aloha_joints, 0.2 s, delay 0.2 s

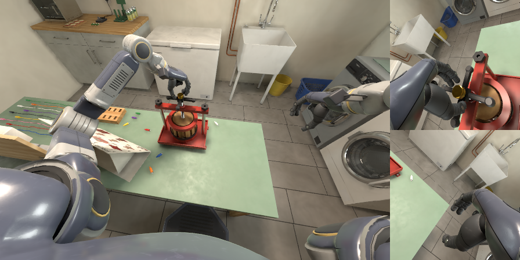R joints 69 73 -50 113 71 -99 19, 442 -297 1133, 0 0 -100, 98 18 -1, 51, tips 15 14 125, 23 80 126, 7 80 126, -10 40 66, -22 39 60. L joints 41 76 -60 84 79 -81 -12, 561 151 1090, -1 0 -100, -67 74 0, 38, tips 16 -20 124, 24 -73 125, 6 -74 125, -10 -41 66, -21 -39 60. Torso joints 618. Base. Camera 106 11 1470, 58 9 -81, 15 -99 0
[0.708, 1.323, -1.045, 1.461, 1.372, -1.416, -0.208, 0.40, 0.016, -0.020, 0.124, 0.024, -0.073, 0.125, 0.006, -0.074, 0.125, -0.010, -0.041, 0.066, -0.021, -0.039, 0.060, 1.201, 1.267, -0.876, 1.974, 1.246, -1.722, 0.337, 0.53, 0.015, 0.014, 0.125, 0.023, 0.080, 0.126, 0.007, 0.080, 0.126, -0.010, 0.040, 0.066, -0.022, 0.039, 0.060, 0.618, 0.000, 0.000, 0.000]

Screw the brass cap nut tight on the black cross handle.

[0.730, 1.331, -1.085, 1.534, 1.283, -1.383, 0.013, 0.31, 0.015, -0.024, 0.124, 0.024, -0.069, 0.125, 0.006, -0.070, 0.125, -0.010, -0.041, 0.066, -0.022, -0.039, 0.059, 1.201, 1.267, -0.877, 1.973, 1.245, -1.722, 0.337, 0.53, 0.015, 0.014, 0.125, 0.023, 0.080, 0.126, 0.007, 0.080, 0.126, -0.010, 0.040, 0.065, -0.021, 0.039, 0.059, 0.619, 0.000, 0.000, 0.000]
